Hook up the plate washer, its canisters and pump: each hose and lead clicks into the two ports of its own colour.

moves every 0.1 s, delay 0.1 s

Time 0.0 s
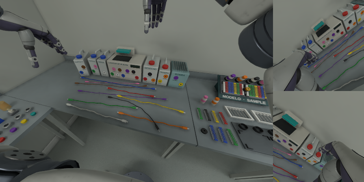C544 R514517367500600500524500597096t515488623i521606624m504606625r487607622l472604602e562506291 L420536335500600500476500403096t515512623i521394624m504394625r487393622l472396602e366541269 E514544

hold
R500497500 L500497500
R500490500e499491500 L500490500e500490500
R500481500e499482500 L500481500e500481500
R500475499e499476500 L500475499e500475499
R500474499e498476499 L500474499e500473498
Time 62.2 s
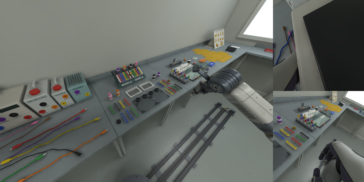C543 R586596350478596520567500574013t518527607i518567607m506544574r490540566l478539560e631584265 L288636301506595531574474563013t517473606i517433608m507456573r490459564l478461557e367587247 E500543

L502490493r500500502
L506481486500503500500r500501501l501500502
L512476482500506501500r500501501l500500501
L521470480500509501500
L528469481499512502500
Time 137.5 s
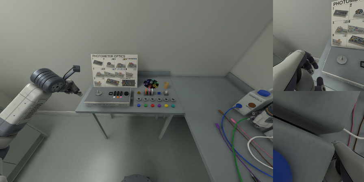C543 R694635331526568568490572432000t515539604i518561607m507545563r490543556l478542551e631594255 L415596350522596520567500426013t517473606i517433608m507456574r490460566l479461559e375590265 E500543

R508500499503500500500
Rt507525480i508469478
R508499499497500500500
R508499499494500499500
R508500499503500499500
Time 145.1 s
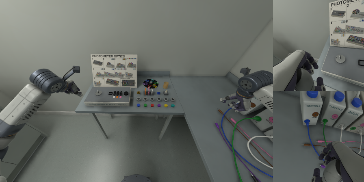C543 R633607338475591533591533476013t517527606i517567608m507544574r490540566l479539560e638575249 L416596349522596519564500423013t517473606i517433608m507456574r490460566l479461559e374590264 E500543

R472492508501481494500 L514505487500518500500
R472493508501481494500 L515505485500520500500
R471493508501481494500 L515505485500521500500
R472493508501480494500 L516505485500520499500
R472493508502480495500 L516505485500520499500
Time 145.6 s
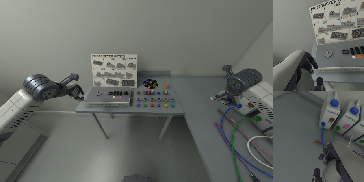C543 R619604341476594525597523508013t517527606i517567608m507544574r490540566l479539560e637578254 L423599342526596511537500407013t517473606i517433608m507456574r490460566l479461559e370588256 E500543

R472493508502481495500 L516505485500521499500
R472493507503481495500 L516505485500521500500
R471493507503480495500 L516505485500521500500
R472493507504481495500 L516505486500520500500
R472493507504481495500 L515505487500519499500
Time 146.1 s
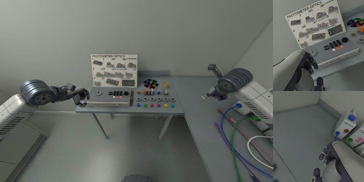C543 R604600345477595520590513542013t517527606i517567608m507544574r490540566l479539560e635580259 L431601334529596501502500400013t517473606i517433608m507456574r490460566l479461559e367585250 E500543

R471492508504481496500 L514505488500517499500
R473493507504482496500 L510503490500513500500
R475494507504484497500 L507502493500509500500
R480496505503487498500 L504501496500506500500
R486496504502491499500 L502501499
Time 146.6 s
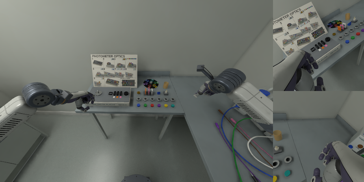C543 R591597349479596520573502568013t517527606i517567608m507544574r490540566l479539560e633582263 L437603328528596493476500403013t517473606i517433608m507456574r490460566l479461559e367585248 E500543

R492497502501495499500
hold
R499500500
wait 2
B500500499
B500500495
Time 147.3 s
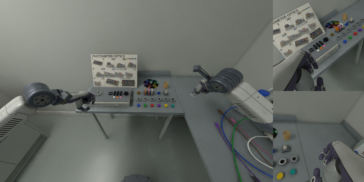C543 R586596350478596519567500574013t517527606i517567608m507544574r490540566l479539560e632583265 L438603328528596493473500404013t517473606i517433608m507456574r490460566l479461559e367585249 E500543

B500500488
B500500481
B499500474
B499500468
B499500462
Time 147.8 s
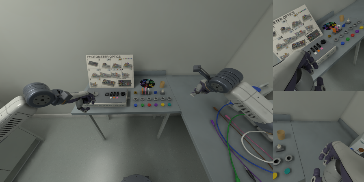C543 R586596350478596519567500574013t517527606i517567608m507544574r490540566l479539560e632583264 L438603328528596493473500404013t517473606i517433608m507456574r490460566l479461559e367585249 E500543

B499500457
B499500451
B499500445
B498500440
B498499436
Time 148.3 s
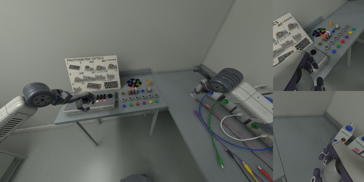C543 R586596350478596519567500574013t517527606i517567608m507544574r490540566l479539560e632583264 L438603328528596493473500404013t517473606i517433608m507456574r490460566l479461559e367585249 E500543

B498499431
B498500427
B498499423
L500500499 B498499421
B497499419
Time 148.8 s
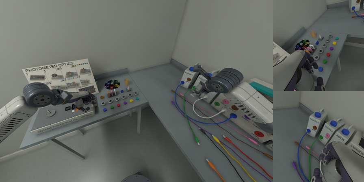C543 R587596350478596519567500574013t517527606i517567608m507544574r490540566l479539560e632583264 L438603328528596492473500404013t517473606i517433608m507456574r490460566l479461559e367585249 E500543

B498499416
B498498415
B498498413
B497498413
B498498411
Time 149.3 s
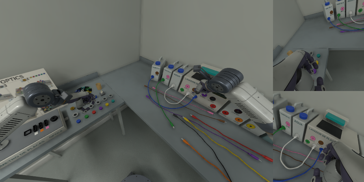C543 R586596350478596519567500574013t517527606i517567608m507544574r490540566l479539560e632583264 L438603328528596492473500404013t517473606i517433608m507456574r490460566l479461559e367585249 E500543

B498498412
B498498414
L499500500 B499498414
B499498417
B499498418
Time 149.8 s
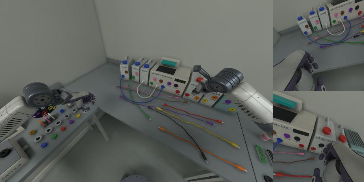C543 R586596350478596519567500574013t517527606i517567608m507544574r490540566l479539560e632583264 L438603328528596492473500404013t517473606i517433608m507456574r490460566l479461559e367585249 E500543

B499497421
B499498425
B499498428
B499498431
B500498436
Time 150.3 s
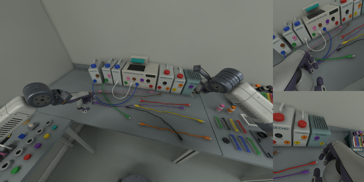C543 R586596350478596519567500574013t517527606i517567608m507544574r490540566l479539560e632583264 L438603328528596492473500404013t517473606i517433608m507456574r490460566l479461559e367585249 E500543

B500499442
B500499447
B500499451
B500499457
B500499463
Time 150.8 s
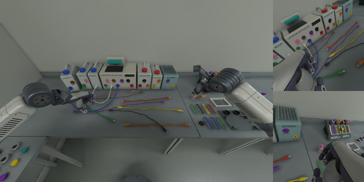C543 R586596350478596519567500574013t517527606i517567608m507544574r490540566l479539560e632583264 L438603328528596492473500404013t517473606i517433608m507456574r490460566l479461559e367585249 E500543

B500499469
B500499475
B500499482
B500500489
hold
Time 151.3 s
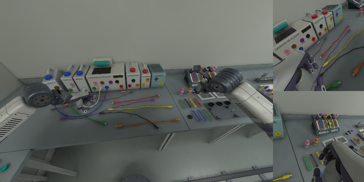C543 R586596350478596519567500574013t517527606i517567608m507544574r490540566l479539560e632583264 L438603328528596493473500404013t517473606i517433608m507456574r490460566l479461559e367585249 E500543

hold
hold
hold
hold
L500505500
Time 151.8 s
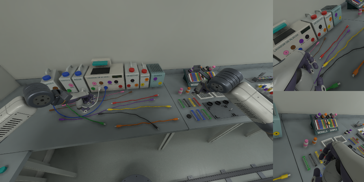C543 R586596350478596519567500574013t517527606i517567608m507544574r490540566l479539560e632583265 L438603328528596493473500404013t517473606i517433608m507456574r490460566l479461559e367585248 E500543

L499513500
L499523499
L499532499
L499541499
L499548499
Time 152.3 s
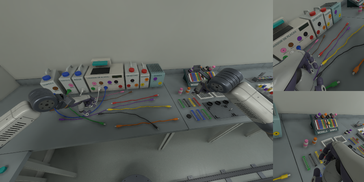C543 R586596350478596519567500574013t517527606i517567608m507544574r490540566l479539560e632583265 L438611328528596493473500404013t517473606i517433608m507456574r490460566l479461559e367587245 E500543

L499546499500499500500
L499539500
L500528500
L500519500
L500509500
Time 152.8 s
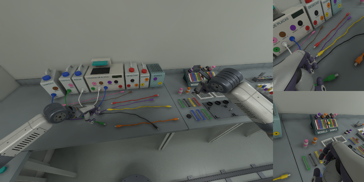C543 R586596350478596519567500574013t517527606i517567608m507544574r490540566l479539560e632583265 L437632328528596493474500403013t517473606i517433608m507456574r490460566l479461559e370594240 E500543

L500503500
hold
hold
L503504499t500497499i500503499
L505509497500501500500t501489496i502511495m500500498r500500498l500500498
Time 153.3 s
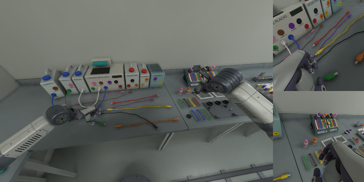C543 R586596350478596519567500574013t517527606i517567608m507544574r490540566l479539560e632583265 L437634328528596493474500403013t517472606i517433608m507456574r490460566l479461559e370595239 E500543

L509516495500502500500t501495499i501505498m499500500r500500499l501500500
L510520495500502500500t502487495i502511495m500500498r500500498l501500498
L509521496500502500500t500502501i500500501m500500501r500500501l500500501
L506518497t500495498i501506498m500500498r500500499l500500499
L503513499t499508504i498493504m500500502r500500502l500500502
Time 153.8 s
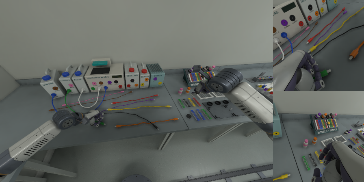C543 R586596350478596519567500574013t517527606i517567608m507544574r490540566l479539560e632583265 L441643326528596492471500404000t518462603i519443604m506456573r490460565l479461558e373599238 E500543

L501508499r500500501
L500507499t499509505i498492504
Lt499509506i499495502
Lt500508506i500499501
Lt500501501
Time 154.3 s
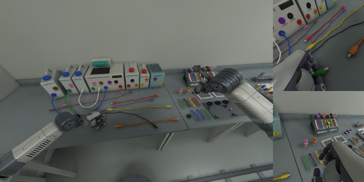C543 R586596350478596519567500574013t517527606i517567608m507544574r490540566l479539560e632583265 L442646325528596492471500404009t517470607i518436608m506456574r490460566l479461560e374601238 E500543

Li500501500
Lt500497499
L500499500
L500498501
L500497501
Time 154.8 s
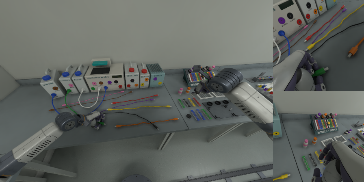C543 R586596350478596519567500574013t517527606i517567608m507544574r490540566l479539560e632583265 L442646325528596492471500404008t517469607i518437608m506456574r490460566l479461560e374601238 E500543

hold
hold
hold
Lt500497500i501505500
hold
Lt500497500i501506500
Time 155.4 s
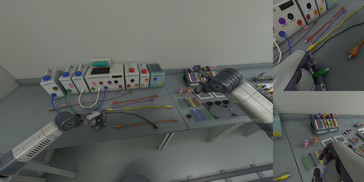C543 R586596350478596519567500574013t517527606i517567608m507544574r490540566l479539560e632583265 L442645325528596492471500404007t517469607i518437608m506456574r490460566l479461560e374601238 E500543

Lt500497500i500506500
Lt501496497i501506496l500500499
Lt502484490i503516488m500500497r500500498l500500498
Lt504473480i506525478r500500497l501500497
Lt504471479i506525478m500500497
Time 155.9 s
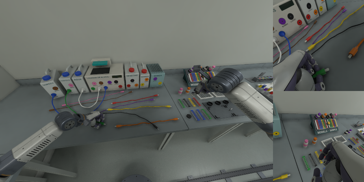C543 R586596350478596519567500574013t517527606i517567608m507544574r490540566l479539560e632583265 L442645325528596492471500404002t518467606i519442608m506456574r490460566l478461559e374601238 E500543

Lt503473482i505525481m500500497r500500497l501499497
Lt502478486i504522485m500500497r500500497
L500501500t502482489i504518488m500500497l501500498
Lt501485491i503516490m500500497r500500497l500500498
L500502500m500500497l500500498
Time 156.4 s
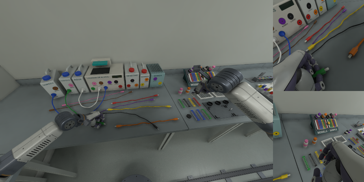C543 R586596350478596519567500574013t517527606i517567608m507544574r490540566l479539560e632583265 L442645325528596492471500404001t518466607i519442609m507456569r490460561l479460555e374601238 E500543

hold
L500500500m500500497r500499497l500499498
L500493500t502482489i504519487m500500497r500499498
L499485502t501485491i503516489r500499498l500499498
L496475505m500499498r500499499l500499499
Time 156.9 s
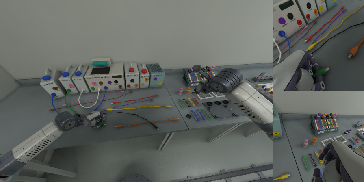C543 R586596350478596519567500574013t517527606i517567608m507544574r490540566l479539560e632583265 L442644325528596492471500404001t518466607i519442609m507456564r490459557l478459552e374601238 E500543

L493469509499499500500l500499499
L490466513499496501500r500498499
L489469516498492501500
L488477518497487501500
L487486518496484501500
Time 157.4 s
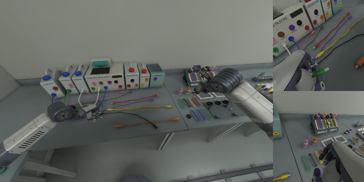C543 R586596350478596519567500574013t517527606i517567608m507544574r490540566l479539560e632583265 L438630330528596492477499403002t518466607i518442609m507455562r490458556l478458551e371596244 E500543

L487493518496481501500
L488495517496481501500
L488497517496480500500
L488498517496480500500
L488499517496480500500
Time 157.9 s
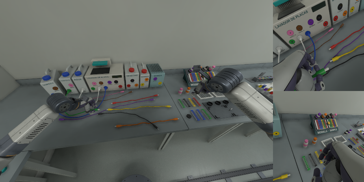C543 R586596350478596519567500574013t517527606i517567608m507544574r490540566l479539560e632583265 L432626339529596494508492401002t518466607i518442609m507455562r490457556l478458551e374599251 E500543

L488499517496480500500
L487499517496480500500
L488498517496480499500
L488498517496480499500
L488499517496481499500
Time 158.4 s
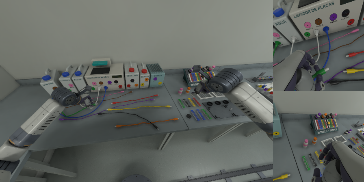C543 R586596350478596519567500574013t517527606i517567608m507544574r490540566l479539560e632583265 L426625348532595498542484410002t518466607i518442609m507455562r490457556l478458551e379603259 E500543

L487499517496481498500
L487499517496480498500
L487499516496480498500
L488499516497480498500
L488500517497480497500
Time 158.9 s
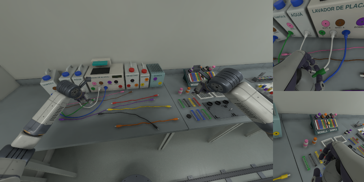C543 R586596350478596519567500574013t517527606i517567608m507544574r490540566l479539560e632583265 L419624357535594503568477431002t518466607i518442609m507455562r490457556l478458551e385605268 E500543

L488500517497480497500
L489501517497480497500
L489502517498480497500
L490505516498481497500
L490506516498480496500
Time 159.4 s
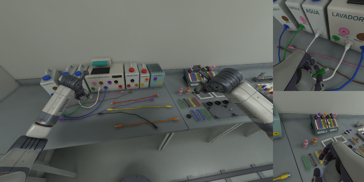C543 R586596350478596519567500574013t517527606i517567608m507544574r490540566l479539560e632583265 L414625365538592511586469460002t518466607i518442609m507455562r490457556l478458551e392605277 E500543

L491508515498480496500
L493510515499480496500
L495514514499480496500
L496515513499481496500
L497516512500483497500
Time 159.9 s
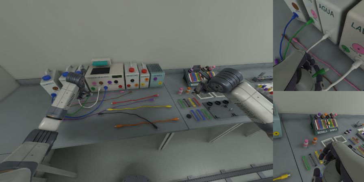C543 R586596350478596519567500574013t517527606i517567608m507544574r490540566l479539560e632583265 L410629373539590522592462492002t518466607i518442609m507455562r490457556l478458551e400606284 E500543

L498515511500487498500
L499512508500491498500
L499509506500494499500
hold
L500502501
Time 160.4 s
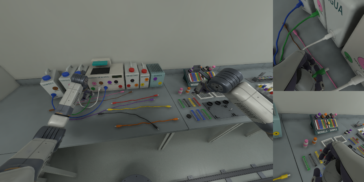C543 R586596350478596519567500574013t517527606i517567608m507544574r490540566l479539560e632583264 L408636379537588529590458512002t518466607i518442609m507455562r490457556l478458551e405607288 E500543

hold
hold
L499500505
L498499511501500500500
L497498520502500500500
L495498525503501500500
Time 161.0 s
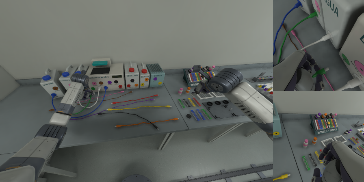C543 R586596350478596519567500574013t517527606i517567608m507544574r490540566l479539560e632583265 L408636382537588530590458512002t518466607i518442609m507455562r490457556l478458551e406606290 E500543

L495498527503501500500
L496498525t501482489i505519486
L497499520501499500500t501479487i505522483
L498499514r499499500
L499500509500499501500t500483490i504518487m500499499r499499499
